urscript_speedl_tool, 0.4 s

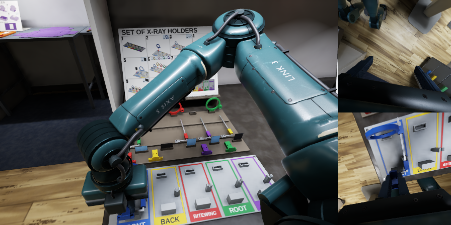R -98 395 165, 0 100 0, 99 0 14, 17. L -455 220 -47, 0 100 0, -87 0 -49, 110. Base. Head -29 37. Camera 462, 0 60 80, 100 0 0

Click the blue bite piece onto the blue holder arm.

speedl(in_tool([-0.005, 0.001, 0.015, -0.02, 0.00, -0.02]), a=5) # right
rq_move(254) # right
speedl(in_tool([0.000, 0.000, 0.000, 0.00, 0.00, 0.00]), a=5) # left
rq_move(0) # left
set_base([0.000, 0.000, 0.000])
set_head([0.00, 0.00])
